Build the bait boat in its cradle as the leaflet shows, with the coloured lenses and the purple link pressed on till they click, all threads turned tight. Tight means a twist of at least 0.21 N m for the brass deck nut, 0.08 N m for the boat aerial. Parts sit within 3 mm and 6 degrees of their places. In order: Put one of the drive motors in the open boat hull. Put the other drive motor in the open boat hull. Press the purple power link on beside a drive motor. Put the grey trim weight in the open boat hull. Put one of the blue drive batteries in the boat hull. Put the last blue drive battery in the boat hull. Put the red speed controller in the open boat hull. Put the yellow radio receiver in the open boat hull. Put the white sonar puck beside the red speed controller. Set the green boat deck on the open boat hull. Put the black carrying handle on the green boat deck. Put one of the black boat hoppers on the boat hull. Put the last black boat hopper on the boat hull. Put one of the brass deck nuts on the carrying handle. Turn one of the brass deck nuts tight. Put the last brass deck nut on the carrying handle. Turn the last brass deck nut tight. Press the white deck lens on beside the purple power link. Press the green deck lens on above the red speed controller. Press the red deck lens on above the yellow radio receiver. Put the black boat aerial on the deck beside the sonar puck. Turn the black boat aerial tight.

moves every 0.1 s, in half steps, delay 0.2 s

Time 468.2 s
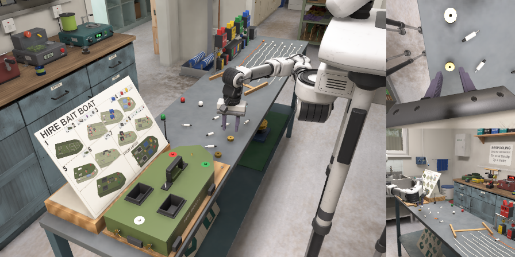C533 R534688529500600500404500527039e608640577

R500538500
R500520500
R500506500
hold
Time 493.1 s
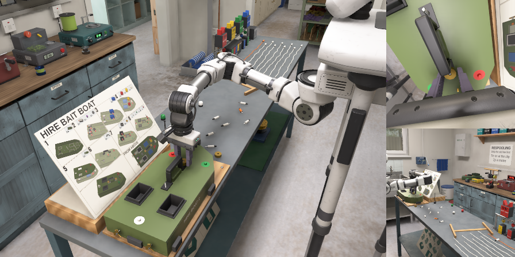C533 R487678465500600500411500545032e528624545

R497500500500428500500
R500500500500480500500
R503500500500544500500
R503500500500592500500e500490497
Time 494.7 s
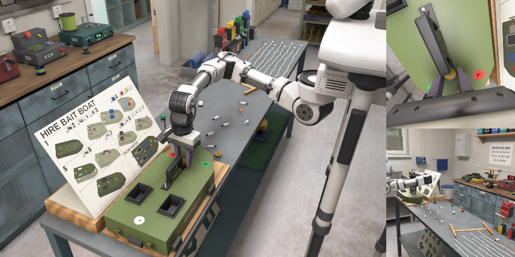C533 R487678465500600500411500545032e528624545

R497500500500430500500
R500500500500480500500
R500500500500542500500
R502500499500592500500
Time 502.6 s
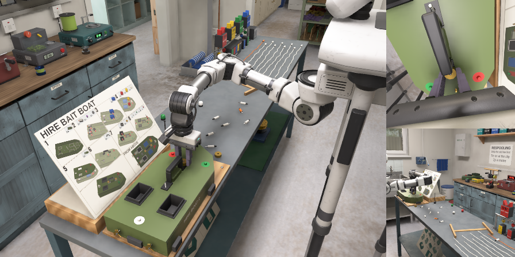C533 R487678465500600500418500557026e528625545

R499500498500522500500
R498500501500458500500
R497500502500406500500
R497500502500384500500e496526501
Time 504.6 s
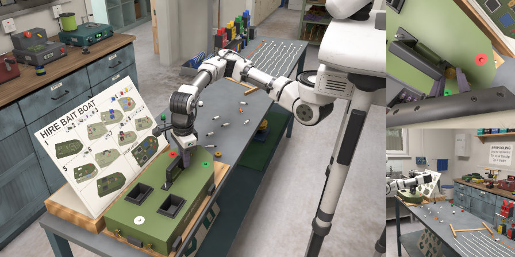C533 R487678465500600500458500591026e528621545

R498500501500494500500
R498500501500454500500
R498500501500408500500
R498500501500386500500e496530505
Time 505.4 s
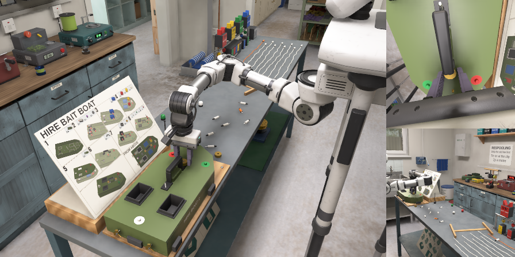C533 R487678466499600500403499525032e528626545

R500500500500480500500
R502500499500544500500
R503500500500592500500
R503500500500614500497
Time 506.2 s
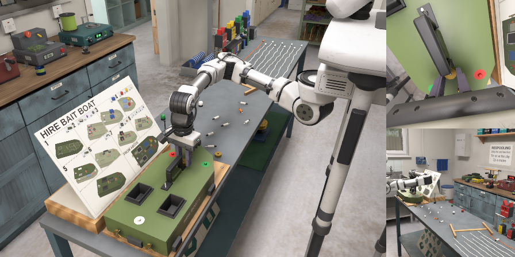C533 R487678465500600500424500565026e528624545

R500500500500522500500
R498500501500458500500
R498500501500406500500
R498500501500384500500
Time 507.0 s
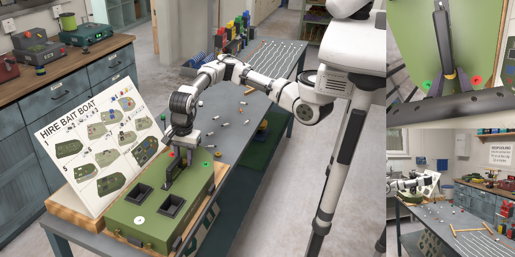C533 R487678465500600500403500524032e528626545

R498500501500480500500
R500500500500544500500e500500500
R503500500500592500500
R504500499500614500497
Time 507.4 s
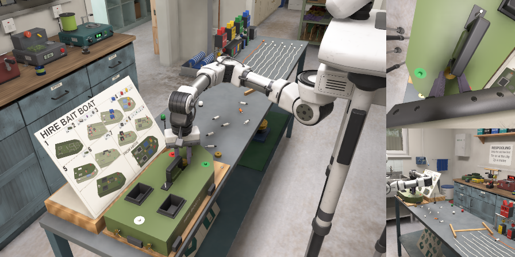C533 R486678465500600500401499483027e527628545

R503500498500620500500
R503500498500620500500
R502500499500610500506
R502500499500572500500
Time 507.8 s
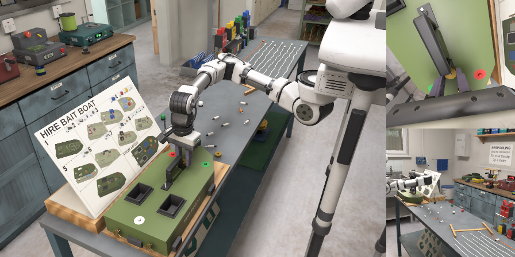C533 R487678465500600500425500566026e528625545

R500500500500522500500
R498500501500456500500
R497500502500406500500
R497500502500386500500e494526499
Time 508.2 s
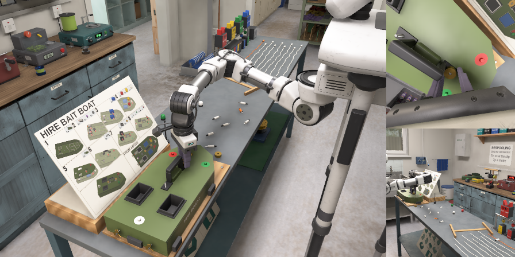C533 R487678465500600500453500589032e528622545

R498500501500382500500
R497500500500380500500
R497500500500388500492
R498502501500430500500
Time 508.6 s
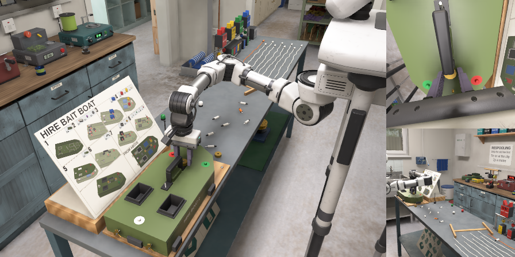C533 R487678465500600500403500524032e528626545

R498500501500480500500
R500500500500542500500
R502500499500592500500e500488497
R503500498500616500500
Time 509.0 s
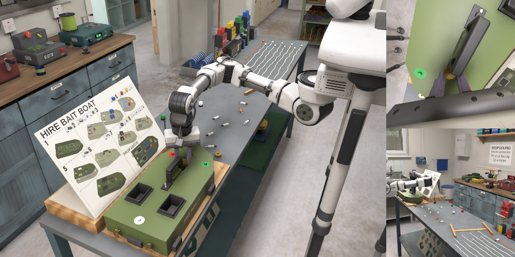C533 R486678466500600500401500483026e527628545

R503500498500620500500
R502500499500620500497
R502500499500612500500
R502500499500570500505
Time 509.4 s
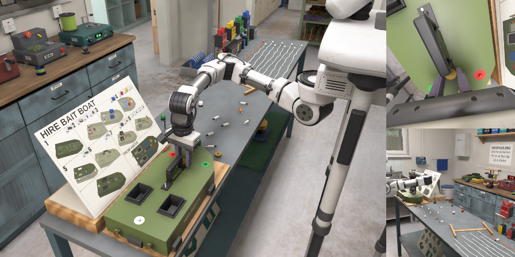C533 R487679465500600500424500565028e528625545

R500498500500526500500
hold
hold
R500498500500502500510
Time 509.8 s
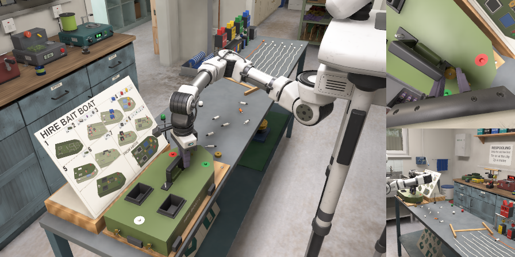C533 R487679465500600500457500590026e528622545

R500498500500502500507
hold
hold
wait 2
R500502500500492500500e498510501
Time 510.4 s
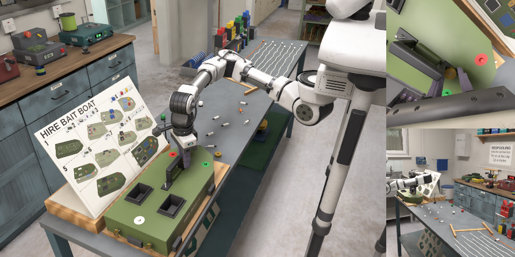C533 R487678465500600500458500591033e528622545

R500502500500458500500
R498500501500422500500
R497500500500404500500
R497500500500400500500
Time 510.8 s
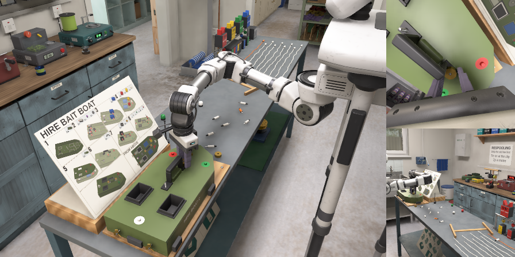C533 R487678465500600500440500580033e528623545

R497500500500400500500
R497500500500408500467
R499500498500442500500
R500500500500478500500
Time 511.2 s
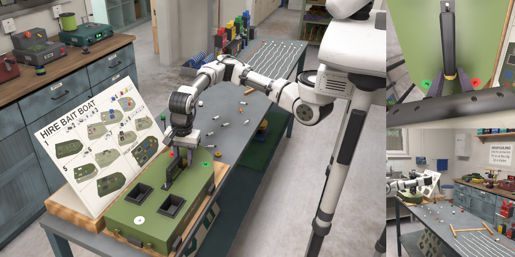C533 R487678465500600500402500519033e527626545

R500500500
hold
hold
R500500500500506500500
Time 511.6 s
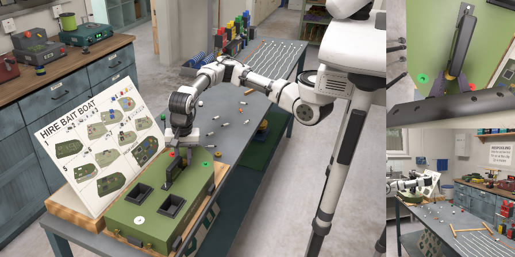C533 R487678465500600500400500501027e527627545

R500500500500534500500
R500500500500560500500e500498500
R500500500500548500500
hold
hold
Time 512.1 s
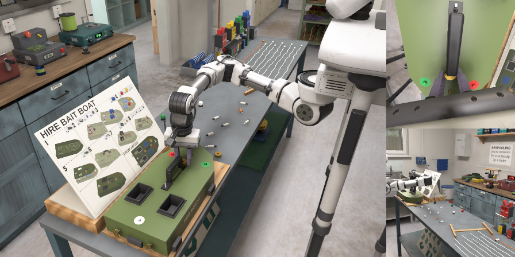C533 R487678465500600500403500523027e527627545

hold
R500500500500502500510
R500500500500502500508
hold
hold
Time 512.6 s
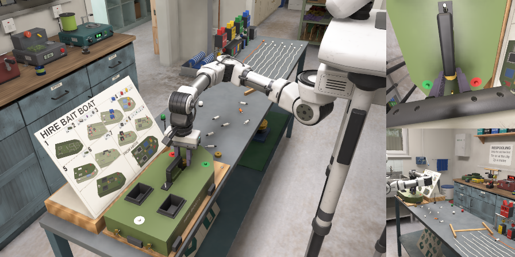C533 R487678465500600500405500531027e527627545

hold
hold
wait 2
R500476500
R502454503
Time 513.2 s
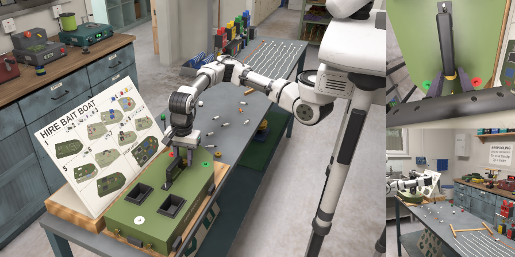C533 R487678465500600500405500532035e527627545

R523460525500504500500
R546482553500508500500
R562504576500512500500
R574516585500516500500
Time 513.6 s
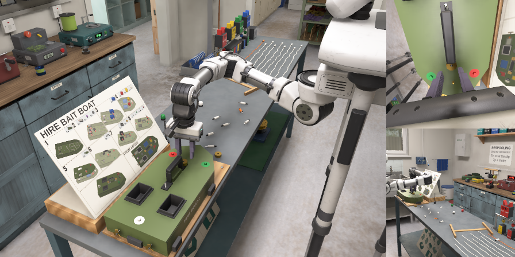C533 R490671468500600500406500533035e529623546

R579522589500518500500
R578526587500516500504
R570534580499514498500e602530559
R559540568500512497500e591534548
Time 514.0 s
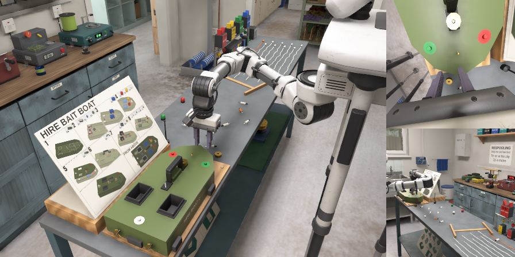C533 R506675487499600500410499544035e547625563

R545538552502508499500e573528533
R532530534e552518521
R515516517500502500500e527510510
R504504505e507506503
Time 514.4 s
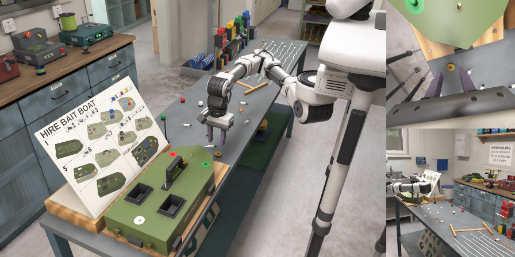C533 R518683500499600500414499551039e567631573

hold
R500500500
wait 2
R499520498
R499542498
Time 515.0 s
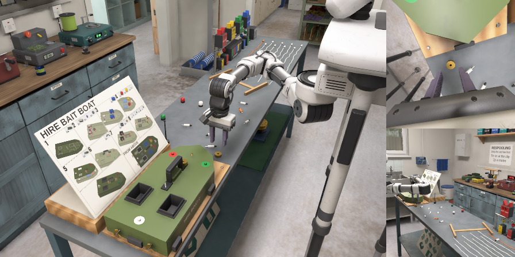C533 R519684501499600500414500551039e571633574

R500554497
R500554497
R499548498
R499536498
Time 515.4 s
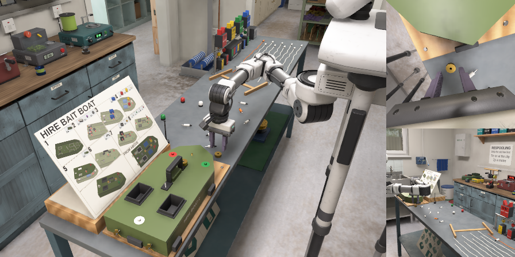C533 R519692501500600500414500551039e571637574

R500520500
hold
hold
R500498500500500500461
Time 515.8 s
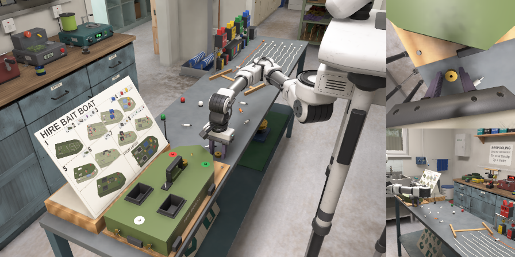C533 R519700501500600500414500551039e570640574

hold
R500500500
hold
hold
hold
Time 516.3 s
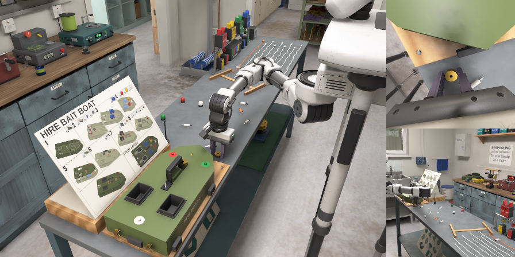C533 R519699501499600500414500551026e570640574

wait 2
R500470500
R498438497
R485418479500496500500
R467412455500490500500
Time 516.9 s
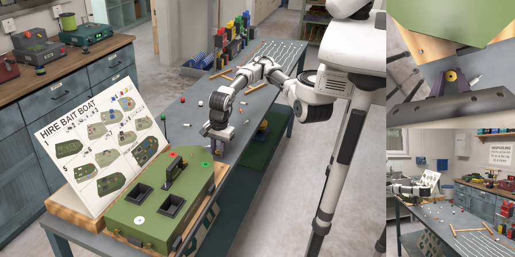C533 R519695501499600500414500551026e570639574

R453414435502484499500
R445420421502478499500
R437432410500470500500e392464430
R433444403498466501500e395474420
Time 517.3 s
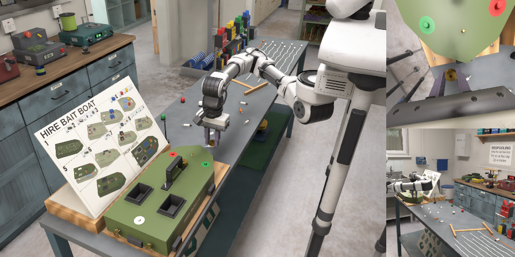C533 R511677490500600500410500543026e558628569

R431452402500462500500e401480414
R431454402500460500500e410478407
R431462397498460501500
R428470397498462501500
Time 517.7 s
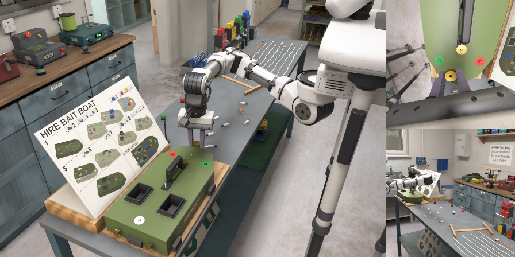C533 R496664469500600500402500518026e535622552

R427478395500464500500
R429488398501468502500
R443522418500478503500
R459558443500486503500
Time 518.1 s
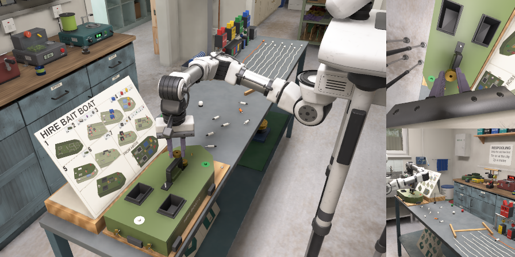C533 R481658447501600500400501490026e519618529

R477570472
R493558493
R500534503
R500512503500500500500
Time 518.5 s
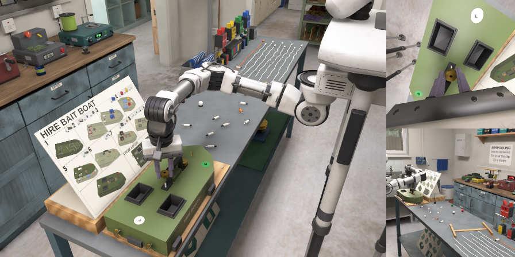C533 R473668436500600500402500481026e512622516

hold
hold
hold
R499510506
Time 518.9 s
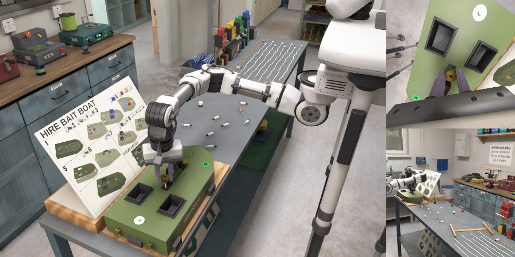C533 R473671436500600500402500481026e512624516

R499520508497500500500
R499520506
R498512501500500500500
R500506500
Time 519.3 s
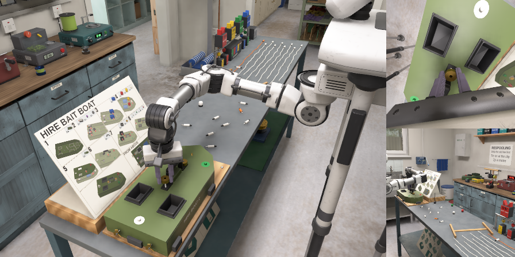C533 R473674437500600499402500481026e512625518

R500506500
hold
hold
hold
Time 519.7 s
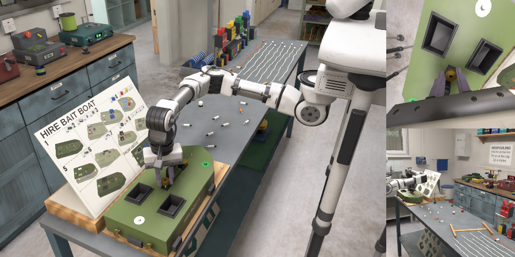C533 R473675437500600499402500481026e512626518

R500502500
R500506500
R500510500
R500512500
R500512500
R500510500
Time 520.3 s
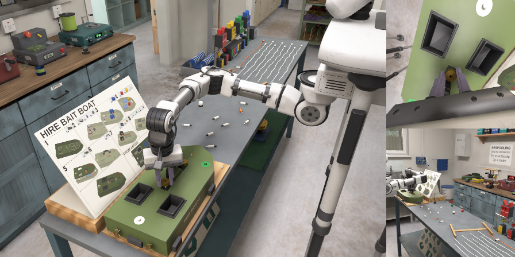C533 R473676437500600499402500481026e512627518

R500500500
hold
hold
hold
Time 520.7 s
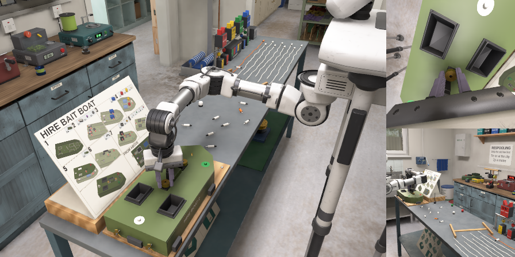C533 R473677437500600499402500481026e512627518

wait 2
R498500501500550500508
R496500501500598500500
R496500501500616500500
R495500504500618500500
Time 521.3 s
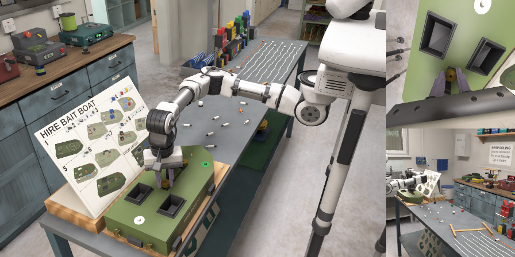C533 R473677437500600499400500495026e512627518

R495500504500620500500
R495500504500612500510
R495500504501572502506
R498500501500520500500
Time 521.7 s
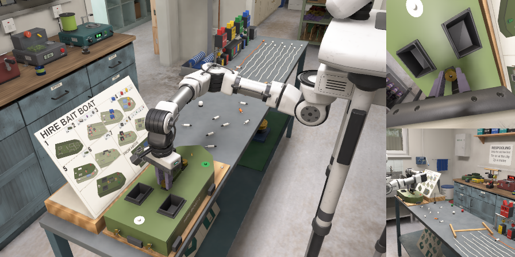C533 R473677437500600499432501573026e513624518

R503500498500456500500
R503500498500406500500
R503500498500384500500
R503500498500382500500
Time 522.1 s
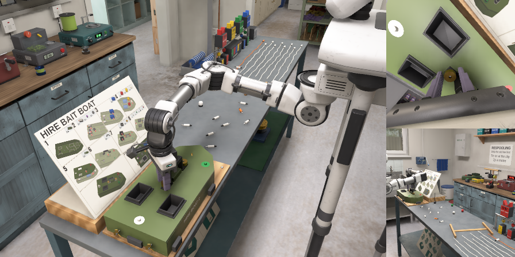C533 R472677438500600499446501584036e513623518

R504500499500382500500e496518498
R504502499500390500492
R502500499500430500500
R500500500500480500500
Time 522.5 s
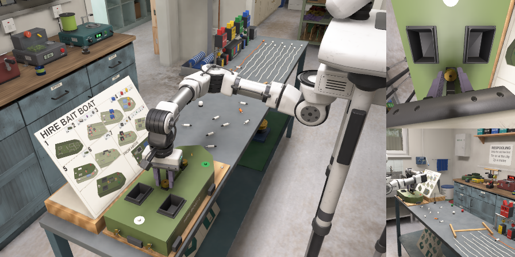C533 R473677437500600499401500513032e512626518

R497500500500542500500
R497500500500592500496
R496500501500616500500
R494500502500620500500
